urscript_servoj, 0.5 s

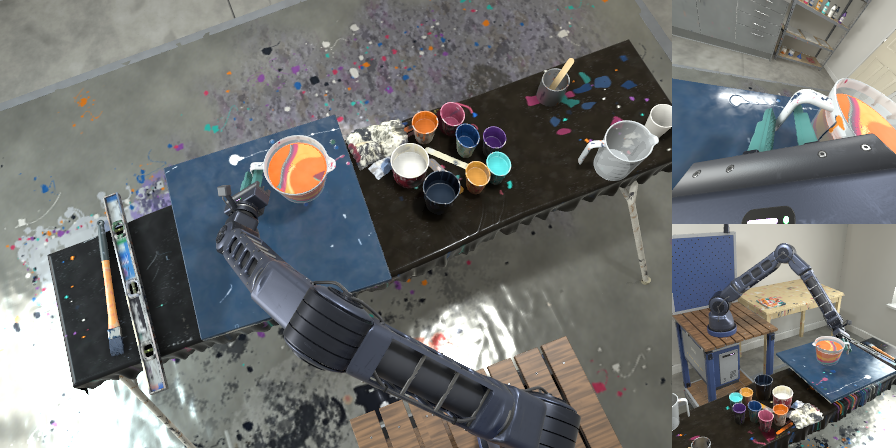R joints -51 45 -20 96 89 -44 102, 942 293 238, 86 -36 -35, -11 -82 56, 26. Camera 192 196 1655, 36 -3 -93, -34 -94 -10
servoj([-0.8942, 0.7931, -0.3577, 1.6831, 1.5465, -0.7639, 1.7766])
rq_move(195)

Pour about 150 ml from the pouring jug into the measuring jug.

servoj([-0.8275, 0.7318, -0.4318, 1.8522, 1.4197, -0.7478, 1.8907])
rq_move(255)
